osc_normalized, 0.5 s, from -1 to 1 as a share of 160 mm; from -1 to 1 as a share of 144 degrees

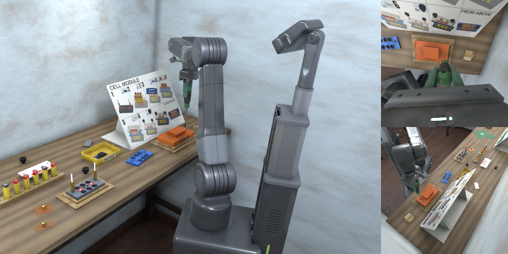R 259 -489 1044, 0 0 -100, -22 -97 1, 31. Base. Camera 15 1059 1587, 12 -90 -41, -98 -17 8

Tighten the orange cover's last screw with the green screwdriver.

[-0.017, -0.006, -0.003, 0.000, 0.000, 0.424, 0.61, 0.000, 0.000, 0.000]
